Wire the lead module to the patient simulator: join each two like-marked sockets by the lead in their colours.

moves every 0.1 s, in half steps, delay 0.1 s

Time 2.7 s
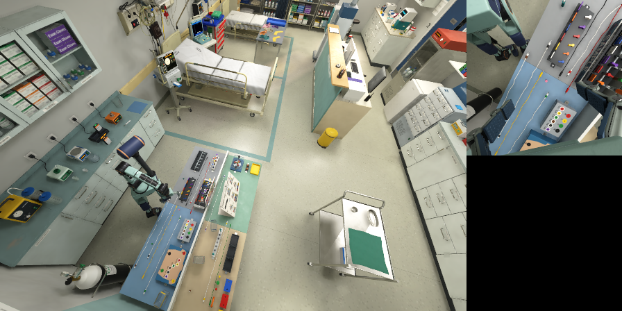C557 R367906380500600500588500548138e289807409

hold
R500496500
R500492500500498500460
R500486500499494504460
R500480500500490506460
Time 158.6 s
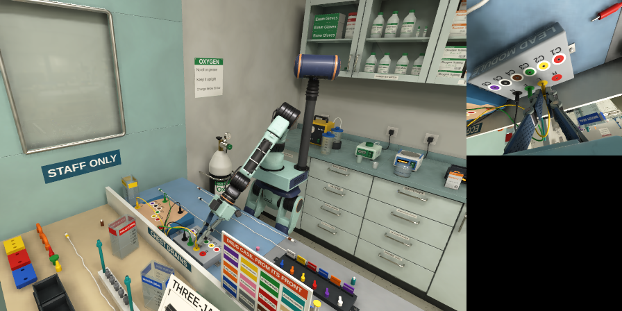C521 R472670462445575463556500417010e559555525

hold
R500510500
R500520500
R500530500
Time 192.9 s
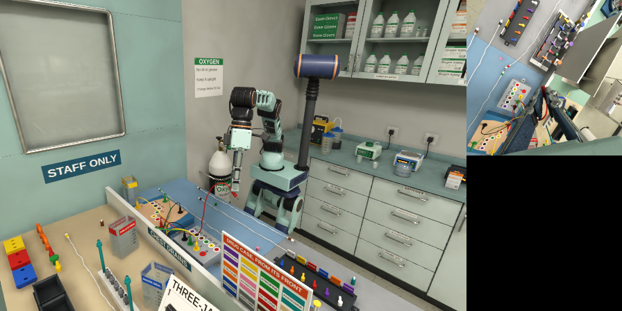C521 R504592435491596474510475404010e541548533

R468474487501482533500
R465506498501482533500
R459534511501482531500
R455560520500482529500
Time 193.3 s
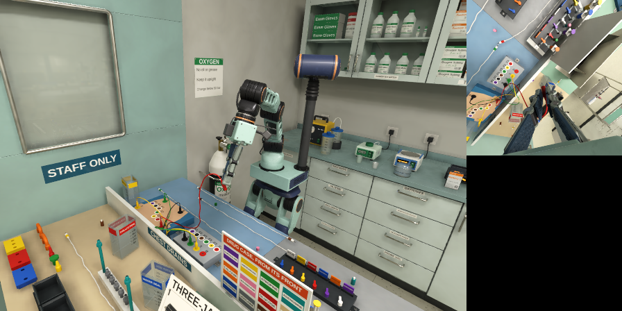C521 R497588433472592472529480406010e544550531

R452580525500482529500e541450546
R451588529501482531500
R452592531501482531500
R452594531502482528500
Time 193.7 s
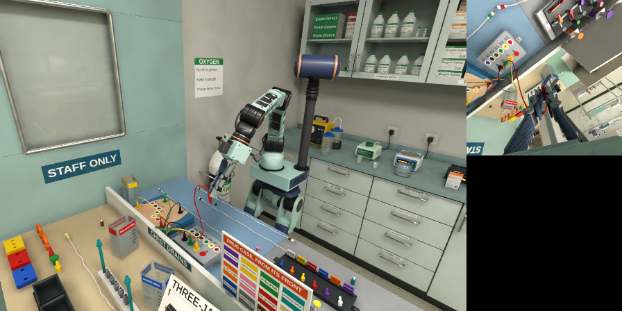C521 R485607439454582467546490412010e553538542

R452598533502486526500
R460594533500488520500
R475592534501492512500
R488588538501496506500
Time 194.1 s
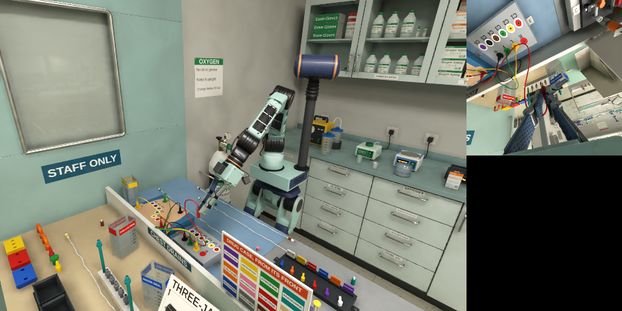C521 R477625445446575463555498416010e556538542

R509588539501498504500
R525582539
R531582536
R525584527
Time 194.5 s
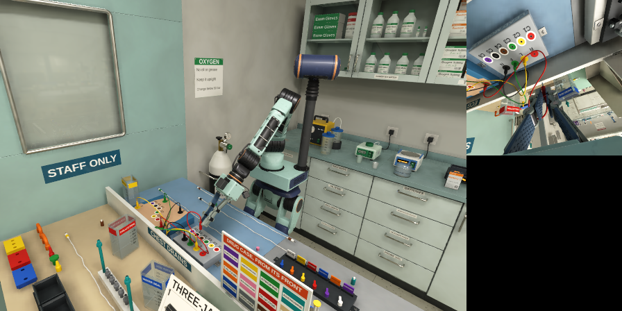C521 R481645454444574462556500417010e564542536

R512582516
R501576506
R495564497
R490548494
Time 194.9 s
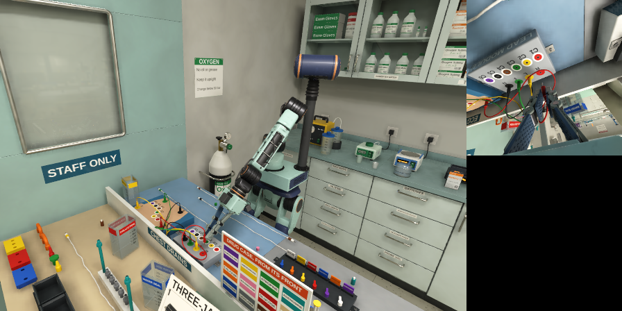C521 R481662456444574462556500417010e568552528

R490532494
R493518497
R498508498
hold
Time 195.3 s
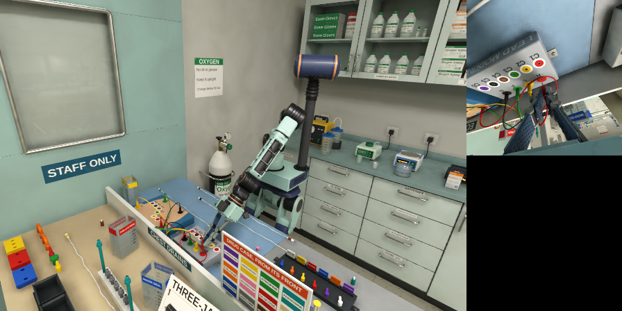C521 R480667455444574462556500417010e567555525

hold
R500504500499500496500
R500508502497500495500
R500510502
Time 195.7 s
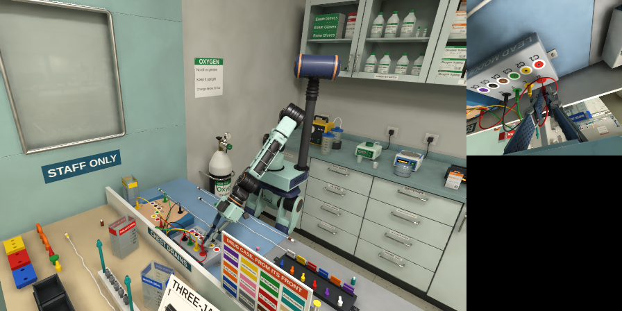C521 R480668455446575462556498417010e565555525

R502512500
R502514500500500498500
R500512500
R500510500
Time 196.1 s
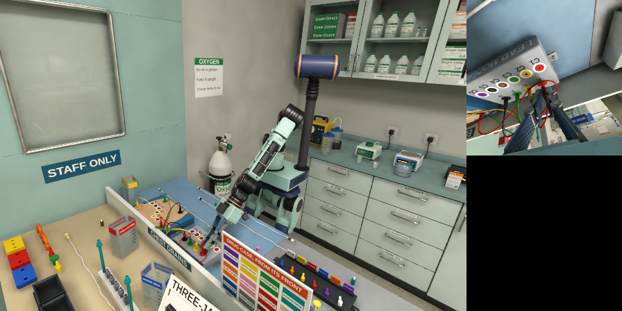C521 R480670455446575461556496417010e565556524

hold
hold
R500514500
R500524500
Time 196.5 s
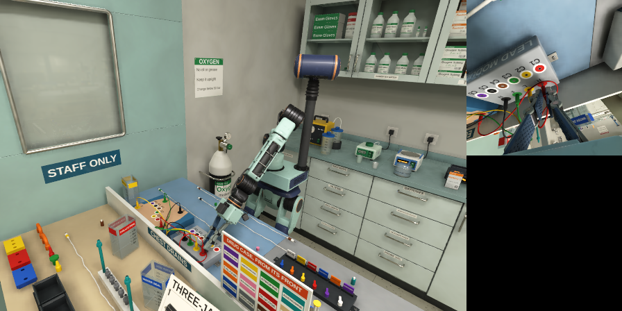C521 R480671455446575461556496417010e565557523

R500534500
R502540500
R502538500
hold
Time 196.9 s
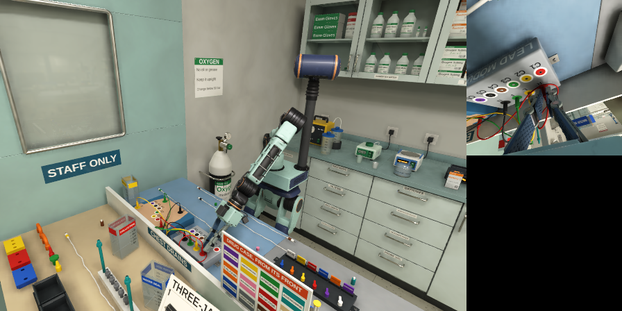C521 R480673455445573459556496417010e567560521

R502520500
R502508500
R502500500
R502496500
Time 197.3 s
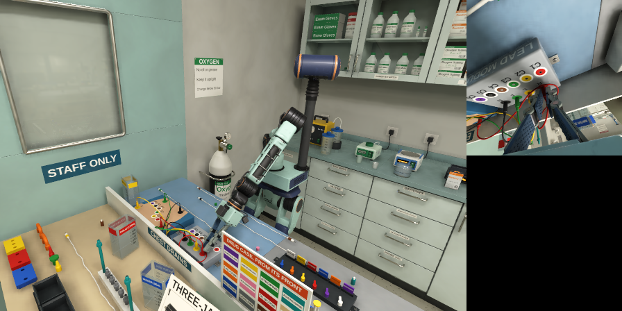C521 R480673455446574461556497417010e566559522

R502494500
hold
hold
R502494500498500500510
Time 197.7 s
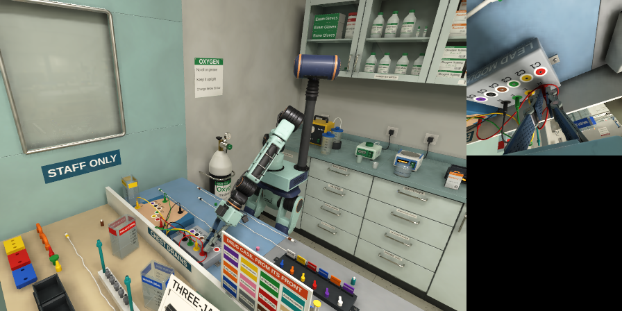C521 R480673455447575461556497417010e564558523

R502494500498500500509
hold
hold
hold
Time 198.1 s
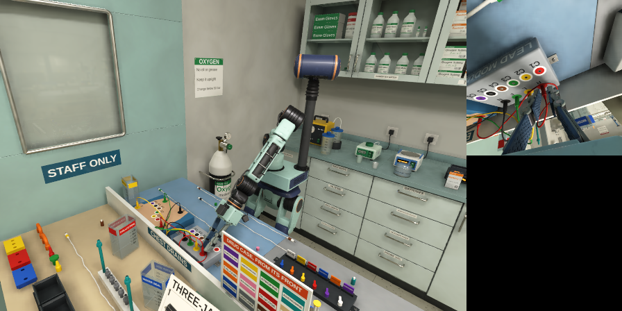C521 R480672455447575461556496417019e565557523

hold
R505492505
R510482508
R518464515
R522448518
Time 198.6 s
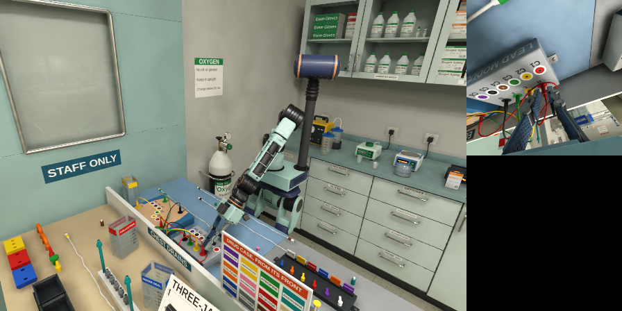C521 R482669457446575461556496417019e567554526

R524430517
R520418514
R510416510
R505422505
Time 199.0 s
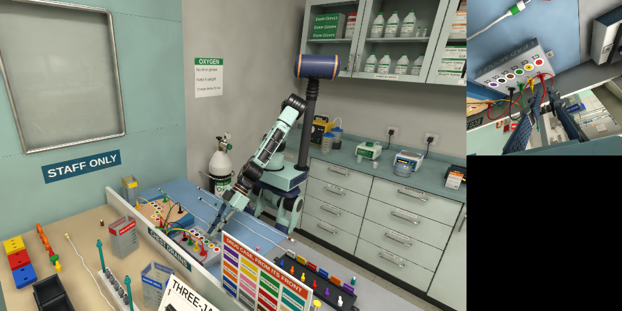C521 R486655460447575460556496417019e569544534

R500444502
R500464500
R500482498
hold
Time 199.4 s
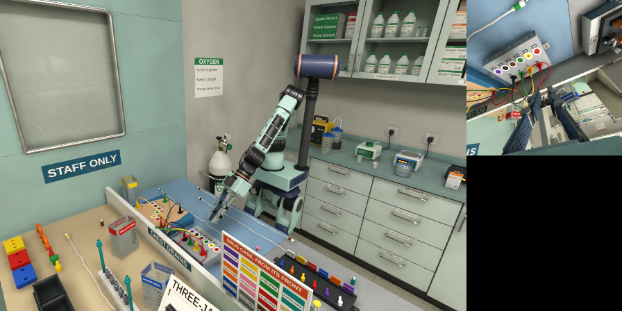C521 R487642460447575461556496417019e567537543

hold
hold
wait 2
B499504500
B500510500
